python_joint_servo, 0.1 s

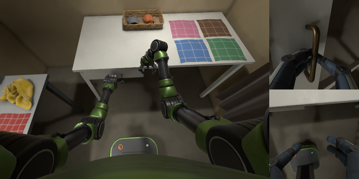R joints -6 27 83 33 -103 105, 621 -129 857, 0 -13 -99, 0 -99 13, 56, tips 0 -37 145, 12 36 146, -12 36 146. L joints -10 15 64 -4 -62 12, 691 138 695, 84 0 -54, -54 0 -84, 0, tips 0 5 143, 12 -2 144, -12 -2 144. Torso joints 587. Base. Head -3 62. Camera 103 -3 1574, 46 -2 -89, -5 -100 0
right.servo_j([-0.096, 0.467, 1.446, 0.578, -1.803, 1.834])
right.gripper.move(0.056)
right.move_thumb(0.000, -0.037, 0.145)
right.move_index(0.012, 0.036, 0.146)
right.move_middle(-0.012, 0.036, 0.146)
left.servo_j([-0.181, 0.261, 1.125, -0.063, -1.080, 0.207])
left.gripper.move(0.000)
left.move_thumb(0.000, 0.005, 0.143)
left.move_index(0.012, -0.002, 0.144)
left.move_middle(-0.012, -0.002, 0.144)
torso.move(0.587)
base.move(0.000, 0.000, 0.000)
head.move(-0.052, 1.082)

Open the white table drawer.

right.servo_j([-0.097, 0.463, 1.454, 0.578, -1.805, 1.835])
right.gripper.move(0.057)
left.servo_j([-0.188, 0.206, 1.213, -0.065, -1.110, 0.212])
left.move_thumb(0.000, -0.018, 0.128)
left.move_index(0.012, 0.016, 0.134)
left.move_middle(-0.012, 0.016, 0.134)
